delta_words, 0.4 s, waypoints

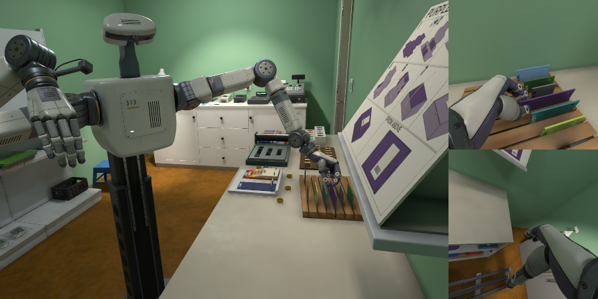R -331 176 596, 0 100 0, 64 0 -77, 96, tips 15 -12 123, 21 106 124, 4 106 125, -13 107 122, -28 104 102. L 392 486 1072, -4 81 -58, -99 5 14, 3, tips 15 -37 124, 24 -56 125, 6 -56 126, -10 -40 66, -22 -39 59. Base. Camera 559, -1 29 96, 100 5 0

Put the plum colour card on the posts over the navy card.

R right 1 L down 3 near 3 close 3t501489497i498505498m500506498r500500499l501500499 B500500500
